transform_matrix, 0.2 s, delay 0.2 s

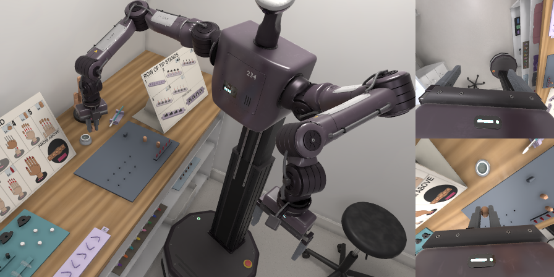R 395 -470 992, 1 0 -100, -98 19 -1, 17. L 473 411 1324, 0 0 -100, 0 -100 0, 110. Base. Camera 1032 569 2064, -60 -44 -66, -69 71 15
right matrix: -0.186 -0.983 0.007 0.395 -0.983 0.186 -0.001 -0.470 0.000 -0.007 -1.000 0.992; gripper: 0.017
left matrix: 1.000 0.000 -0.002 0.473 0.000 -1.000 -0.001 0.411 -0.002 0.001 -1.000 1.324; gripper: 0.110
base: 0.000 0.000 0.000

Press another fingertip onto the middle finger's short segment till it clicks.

right matrix: 0.386 -0.922 0.002 0.369 -0.922 -0.386 -0.001 -0.527 0.002 -0.002 -1.000 1.038; gripper: 0.000
left matrix: 1.000 0.001 0.000 0.472 0.001 -1.000 -0.001 0.411 0.000 0.001 -1.000 1.325
